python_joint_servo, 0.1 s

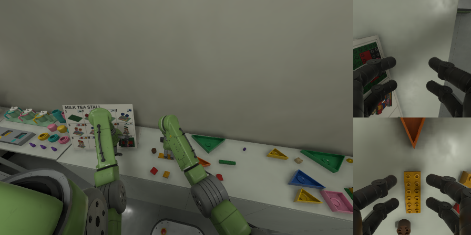R joints -39 11 55 42 125 141 -16, 471 118 62, 0 -1 -100, -100 -2 0, 38, tips 18 -27 146, 18 26 146, -18 27 147, -18 -27 147. L joints 31 -27 92 51 69 -158 38, 410 397 115, 1 0 -100, -100 0 -1, 42, tips 19 29 146, 18 -29 146, -18 -29 146, -18 29 147. Torso joints 723. Base. Camera 114 18 714, 71 13 -70, 18 -98 0
right.servo_j([-0.681, 0.198, 0.961, 0.739, 2.187, 2.454, -0.288])
right.gripper.move(0.038)
right.move_thumb(0.018, -0.027, 0.146)
right.move_index(0.018, 0.026, 0.146)
right.move_middle(-0.018, 0.027, 0.147)
right.move_ring(-0.018, -0.027, 0.147)
left.servo_j([0.544, -0.465, 1.612, 0.891, 1.196, -2.750, 0.655])
left.gripper.move(0.042)
left.move_thumb(0.019, 0.029, 0.146)
left.move_index(0.018, -0.029, 0.146)
left.move_middle(-0.018, -0.029, 0.146)
left.move_ring(-0.018, 0.029, 0.147)
torso.move(0.723)
base.move(0.000, 0.000, 0.000)

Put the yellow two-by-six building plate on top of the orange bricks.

right.servo_j([-0.719, 0.296, 0.857, 0.728, 2.236, 2.393, -0.202])
right.move_index(0.018, 0.027, 0.146)
right.move_middle(-0.018, 0.027, 0.146)
right.move_ring(-0.018, -0.027, 0.146)
left.servo_j([0.543, -0.467, 1.614, 0.890, 1.198, -2.751, 0.657])
left.move_middle(-0.018, -0.030, 0.147)
left.move_ring(-0.018, 0.029, 0.146)
